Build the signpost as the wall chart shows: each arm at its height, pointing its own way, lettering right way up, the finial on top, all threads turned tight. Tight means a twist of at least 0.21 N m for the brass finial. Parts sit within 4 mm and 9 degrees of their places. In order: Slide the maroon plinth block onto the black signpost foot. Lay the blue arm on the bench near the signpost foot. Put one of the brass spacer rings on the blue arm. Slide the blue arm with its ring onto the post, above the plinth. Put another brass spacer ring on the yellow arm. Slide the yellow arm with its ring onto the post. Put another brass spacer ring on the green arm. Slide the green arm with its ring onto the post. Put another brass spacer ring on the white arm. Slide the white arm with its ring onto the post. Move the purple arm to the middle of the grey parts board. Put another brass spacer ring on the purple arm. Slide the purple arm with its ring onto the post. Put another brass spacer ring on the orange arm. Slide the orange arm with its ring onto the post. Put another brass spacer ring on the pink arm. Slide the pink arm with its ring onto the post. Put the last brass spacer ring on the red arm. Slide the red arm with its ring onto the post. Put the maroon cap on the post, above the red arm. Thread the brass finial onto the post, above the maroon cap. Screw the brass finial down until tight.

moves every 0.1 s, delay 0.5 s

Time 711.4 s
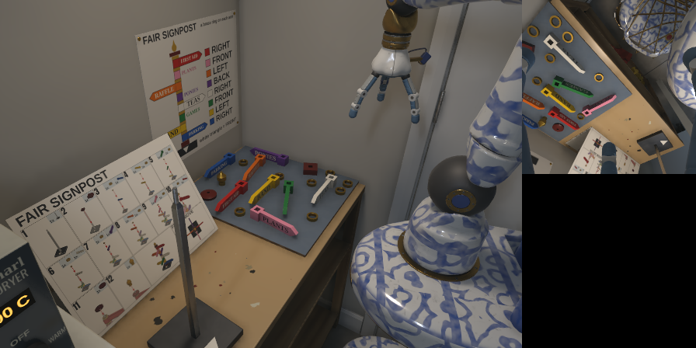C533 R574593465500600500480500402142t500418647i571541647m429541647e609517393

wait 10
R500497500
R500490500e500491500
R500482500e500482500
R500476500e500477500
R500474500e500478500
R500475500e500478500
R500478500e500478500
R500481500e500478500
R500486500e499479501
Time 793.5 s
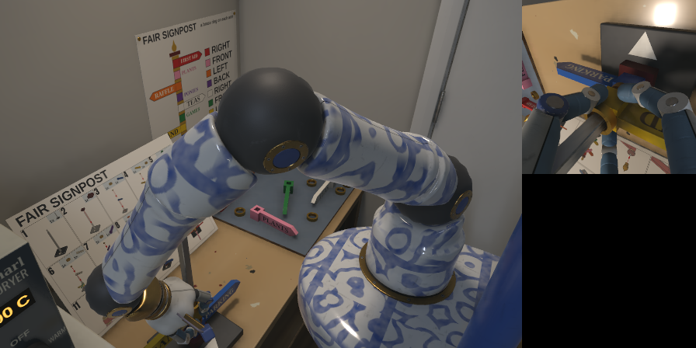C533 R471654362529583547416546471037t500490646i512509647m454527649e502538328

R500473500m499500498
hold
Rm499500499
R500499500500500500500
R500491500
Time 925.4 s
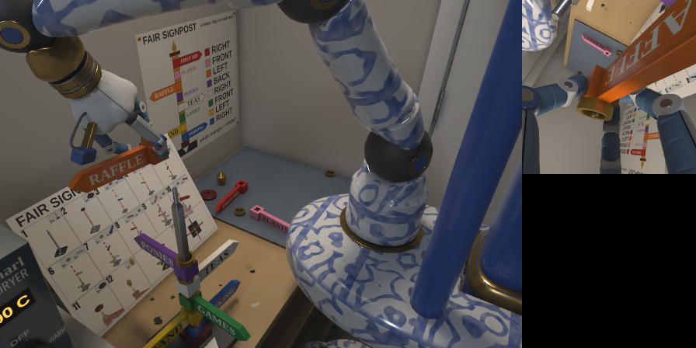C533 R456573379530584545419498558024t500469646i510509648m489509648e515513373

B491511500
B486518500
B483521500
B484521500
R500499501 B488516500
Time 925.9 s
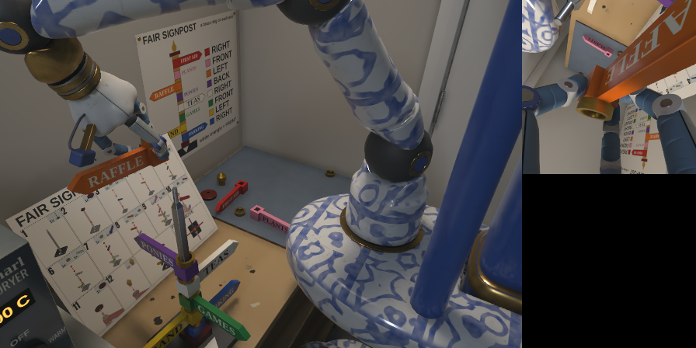C533 R456573379531584544419498559024t500469646i510509648m489509648e515513372

B493509500
hold
hold
hold
hold
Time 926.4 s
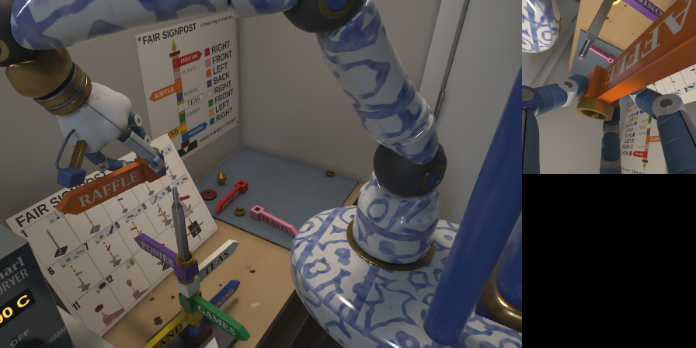C533 R457573367530584544419498559024t500469646i510509648m489509648e516513361

hold
hold
R510501501501498501500
R519503502503497501500
R521505503503497501500
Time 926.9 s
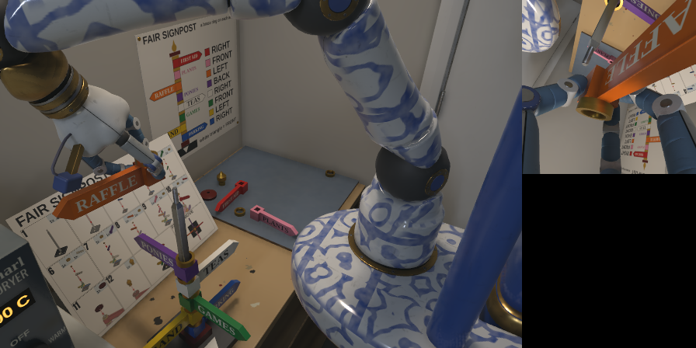C533 R457573365531584544419498559024t500469646i510509648m489509648e516513359

R515508502502498501500
R508511501501499501500
R504512500
R501515500
R500517500
R500519500
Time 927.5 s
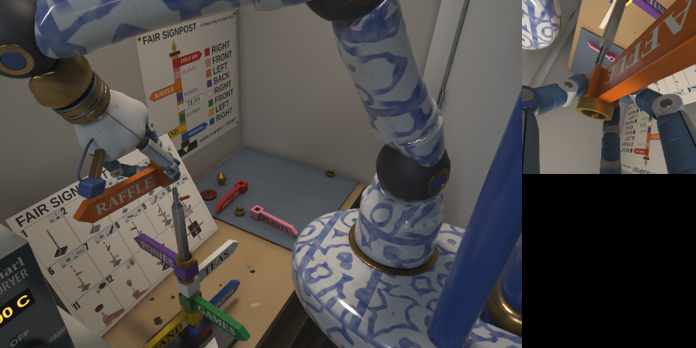C533 R463574366528583548417495556024t500469646i510509648m489509648e522509359

R500519499
R500520499
R500522500
R500530500
R500538500
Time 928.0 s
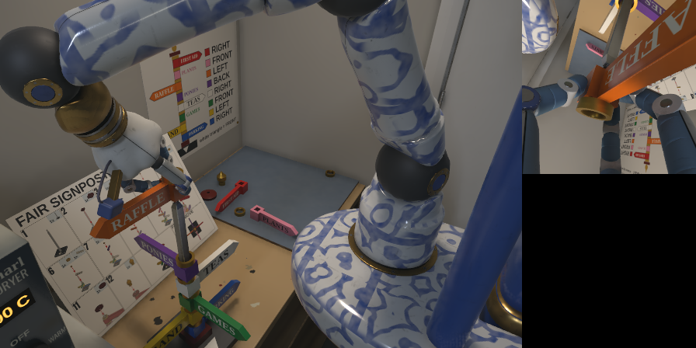C533 R465583367527583549417494555024t500469646i510509648m489509648e523509359

R500544500
R500544500
R500535500
R500523500
R501511500
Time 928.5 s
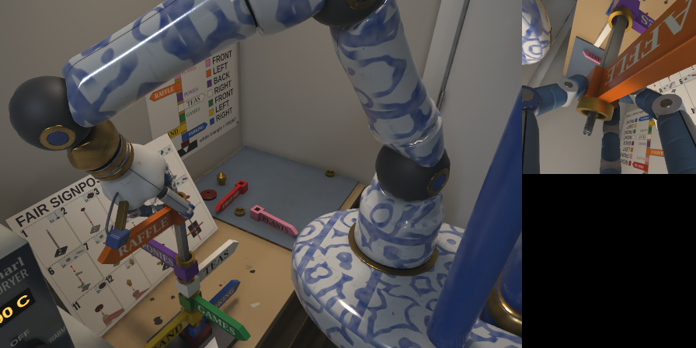C533 R465594366527583549417494555024t500469646i510509648m489509648e520511357

hold
hold
Rt500501500i500497499m500497499
Rt500501500i500499500m500499500
R501499499t500501500i501500500m499500500
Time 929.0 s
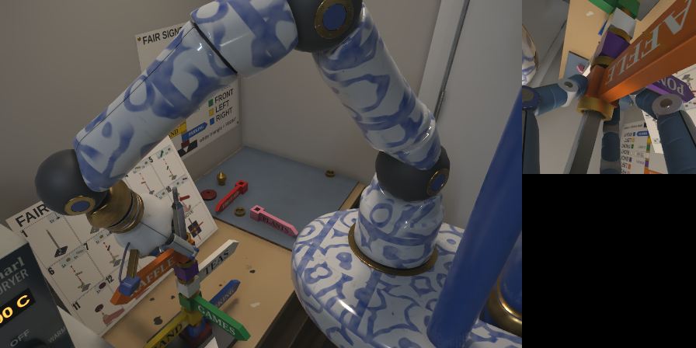C533 R465613366527583549417494555024t500469646i510509648m489509648e513517354

Rt500500499i501500500m499500500
R501499499t500499500i502500500m498500500
R501496498t500498500i503500499m497500499
R499482496t500491501i505500495m495500495
R498467494t500481501i513503489m487503489
R498462493t500476501i523508486m479508489
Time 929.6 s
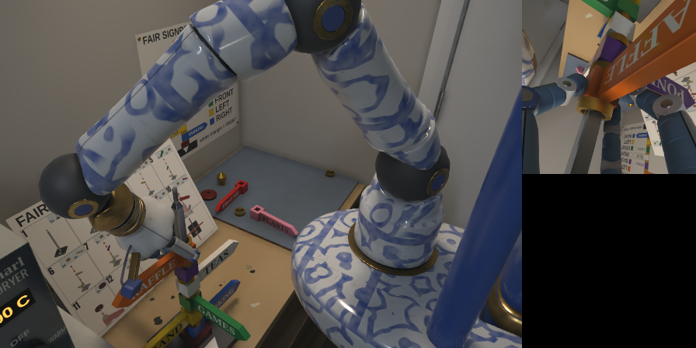C533 R465614366527583549417494555026t500467647i510511648m489510648e513517354

R498466494t500481499i523510497m479510499
R498480496t500491499i515508506m485508506
R499492499t500498499i506503508m494504506
Rt500502500i500500504m499501503
Rt500503500
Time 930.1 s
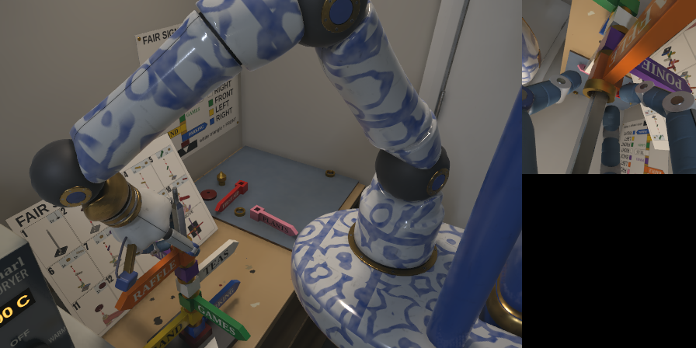C533 R465605364526583549417494555045t500453648i519513640m481512640e517514355

Rt500504500
Rt500504500
R500497499t500504500i496498496m503498496
R499487498t500509500i495497494m504497494
R497474497t500512498i495497494m504497494
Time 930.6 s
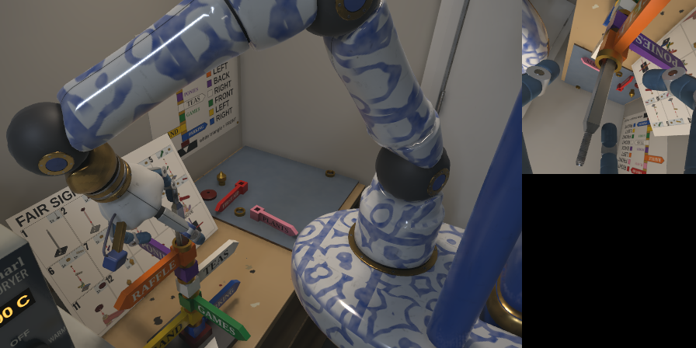C533 R464598363526583549417494555081t500441647i538522643m463521644e518513356

R494462499500499500500t500512495i496498494m504498494
R492458504499498500500t500511491m503498495
R490466513498497501500t500507493i498499497m502499497
R488480524498497501500t500505494
R486495536497495502500t500503496
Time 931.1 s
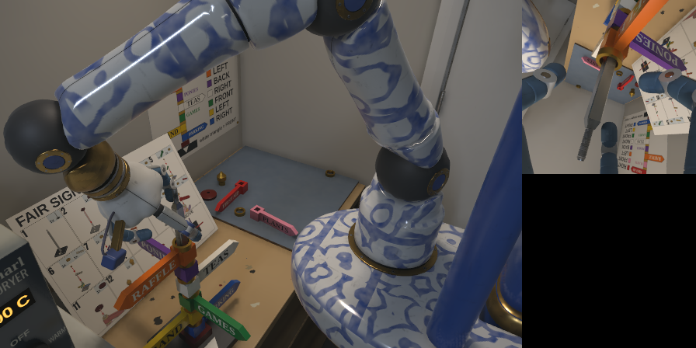C533 R464594362527583549417494555067t500450647i532519639m468519639e519512356

R486508546496494502500t500503498i499499499m501499499
R489518556495493502500t500502501i495497498m505497498
R491524562495492503500t500499501i501500500m500501500
R495526565495492503500t500501498i500500501m501500500
R499526566494492503500i503502501m498501501
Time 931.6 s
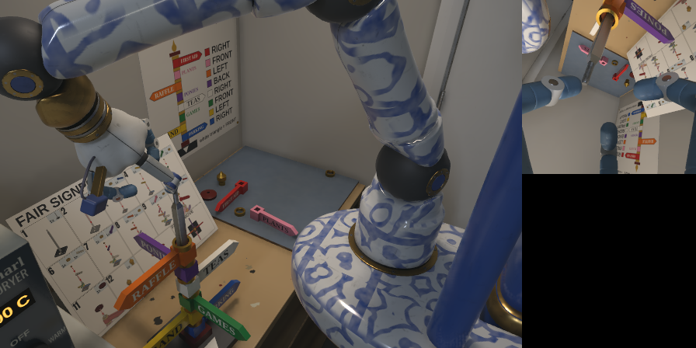C533 R459579369523585547414495551052t500465637i528516634m471516634e521509362

R503527566494492503500t500501498
R507527566494492503500
R511527565495492502500
R515527565495492502500
R519528563495492502500
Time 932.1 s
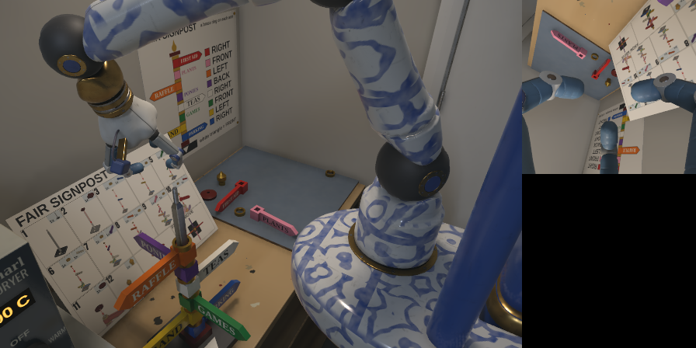C533 R453588396516589542409496542048t500466636i527515633m473516633e521508371

R522528562494493502500
R526528560494493502500e497506529
R529528559495493501500e498508532
R533528557495493501500e501509537
R536529555495493501500
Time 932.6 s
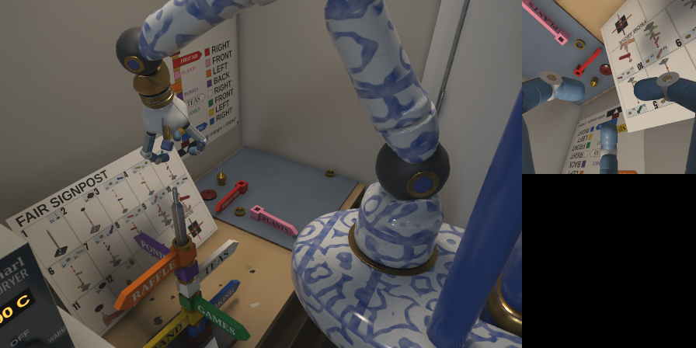C533 R457604433507594533404497528050t500467634i529517634m472516634e520508387

R538529553495493501500
R541529551495493501500
R544529548495493501500
R546529546496494500500
R548529543496494500500
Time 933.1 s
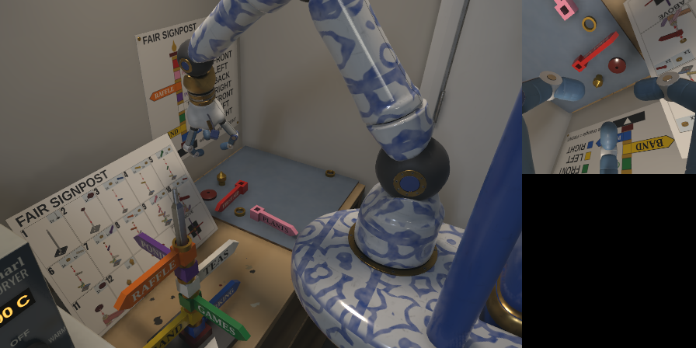C533 R470618460503597525401498517050t500467634i529517634m472516634e519511401

R550529541496493500500
R552530538495493500500
R553530535495494500500
R555529532496494499500
R557529529496494499500
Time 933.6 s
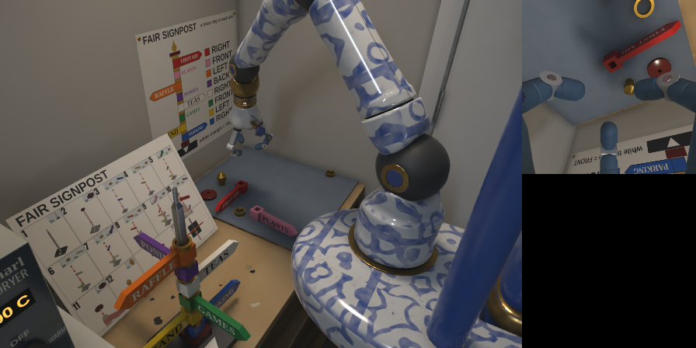C533 R494635489500599514400499504050t500467634i529517634m472516634e527522429

R555527524496494499500
R550524520497495499500
R537517514498497500500
R524511508499498500500
R512505503
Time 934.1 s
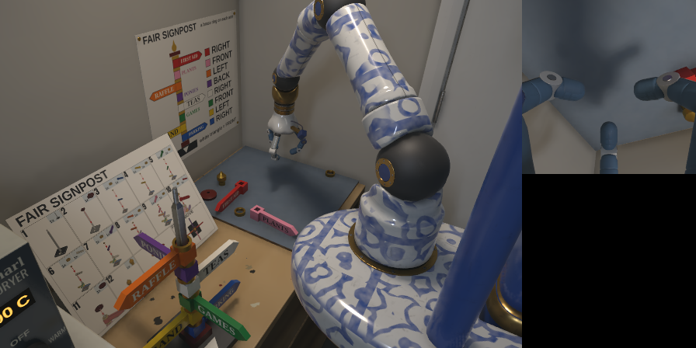C533 R521651508500600505400500491050t500467634i529517634m472516634e542536448

R503501501
hold
hold
R500500500
hold
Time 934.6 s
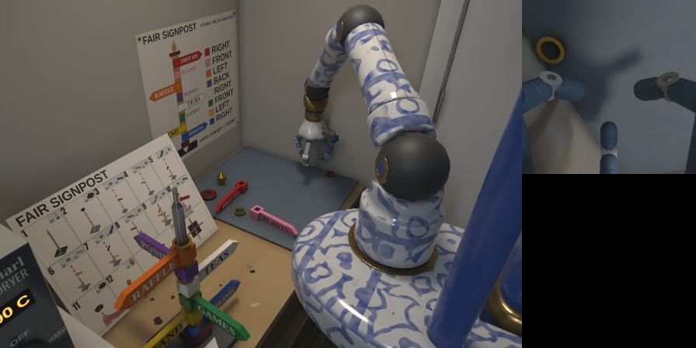C533 R540660516500600499401500485050t500467634i529517634m472516634e552545455

R500500499
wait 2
Rt500499501i498499501m501499501
Rt500481508i493496504m507496504
hold
Rt500485505i493496503m508496503
R500500500t500493503i492496503m508496503
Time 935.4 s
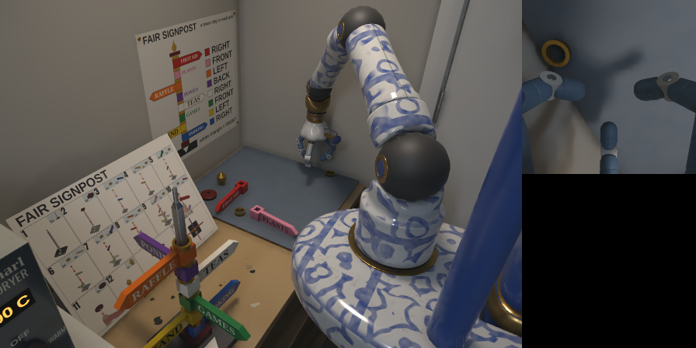C533 R541661516500600500401500485050t500467634i529517634m472516634e552545455

Ri492496502m508496502
Rt500497502i492495502m508495502
Rt500495502i492495501m508495501
Rt500493502i492495501m508495501
Rt500492502i493496501m505497502
Ri497498502m501499503
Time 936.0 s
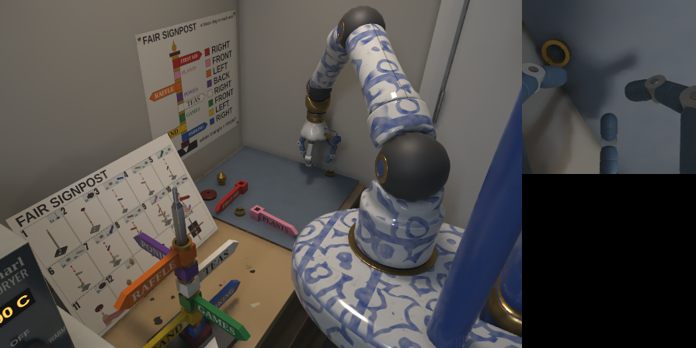C533 R541661516500600500401500485049t500447643i520512639m482511639e552545455

Ri501500504m498501504
Ri503502504m497502503
Ri503502503m498501502
Rm499501501
hold
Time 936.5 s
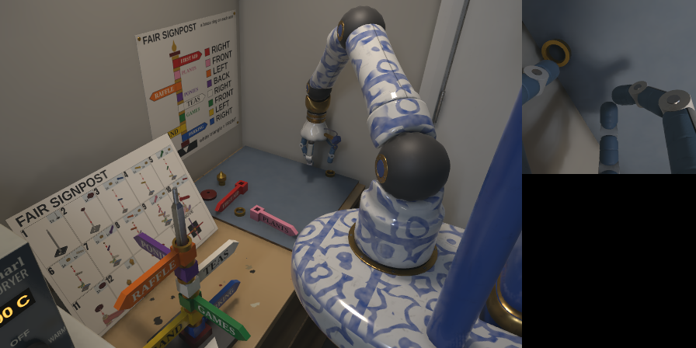C533 R541661516500600500401500485039t500439646i509506641m491505642e552545455

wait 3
R501507502
R502516505
R503523506
R503525504
R501521502
R500515501
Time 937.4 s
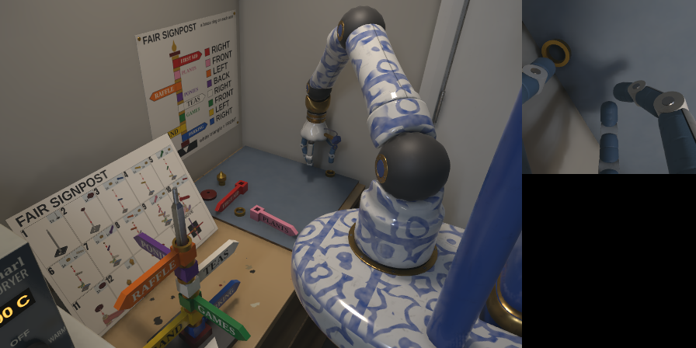C533 R541661516500600500401500485045t500436646i512507646m488507646e552545455

R500508500
hold
hold
hold
R495500495
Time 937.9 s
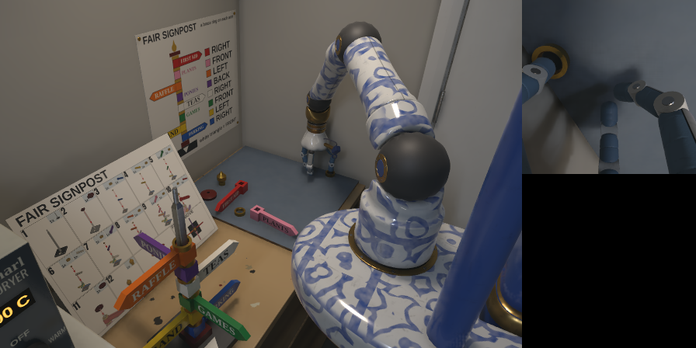C533 R542672518500600499401500485045t500436646i512507646m488507646e552555459

R489500489
R485500485
R484499483
R484499482
R486499482
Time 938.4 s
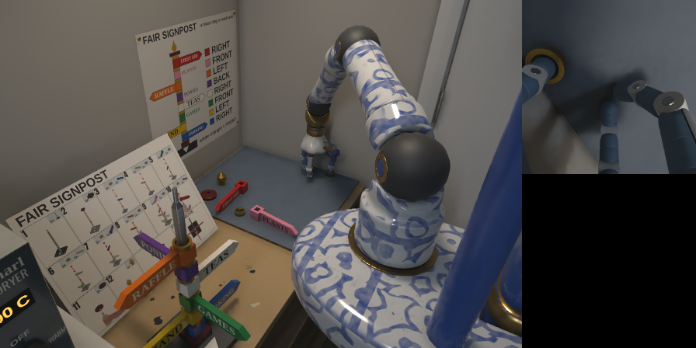C533 R542673518500600500401500485045t500436646i512507646m488507646e552555460

R488498486
R492496491
R496490495
R500486499
R502485501
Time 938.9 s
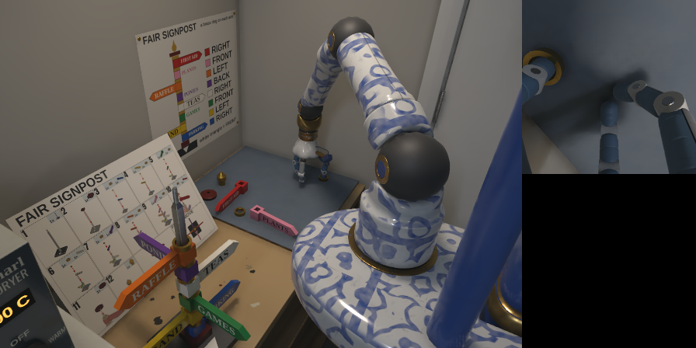C533 R535673510500600500401500485045t500436646i512507646m488507646e548550457

R502488502
R500493501
R500497500
hold
hold
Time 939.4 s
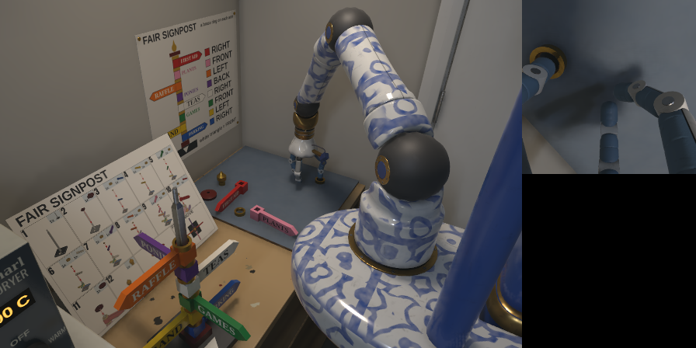C533 R532668506500600500401500485045t500436646i512507646m488507646e546544454

R509496502500505500500t500511499i507504495m493504495
R519492504500511500500t500527491i516509486m484509486
R529488505500518500500t500530486
R533486505500521500500i511506492
R528488504500518500500t500509493
R520492503500512499500t500504497e503496498
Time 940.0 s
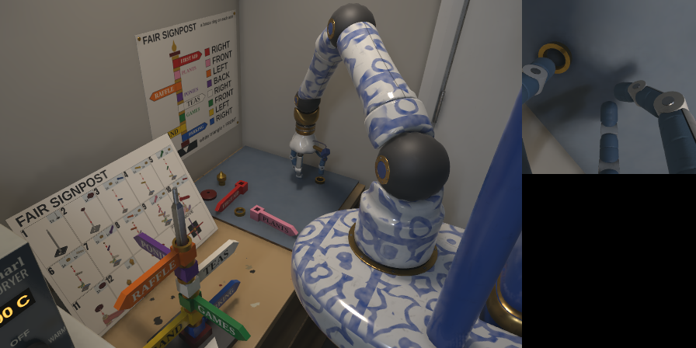C533 R532666506500600500401500485045t500436646i512507646m488507646e546543454

R510496501500506499500t500501498e499498499
Rt500498502e499499499
Rt500498501
R500500500500500500500
R500501501
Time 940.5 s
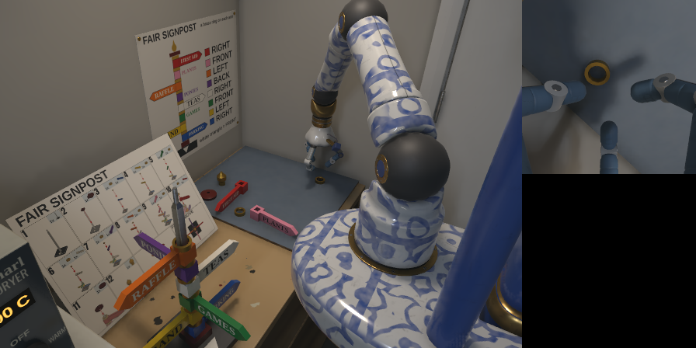C533 R546661509500600500401500514046t500469633i527515632m473515632e552540453

R500510501
R500521502
R500531502
R500536501
R500531500
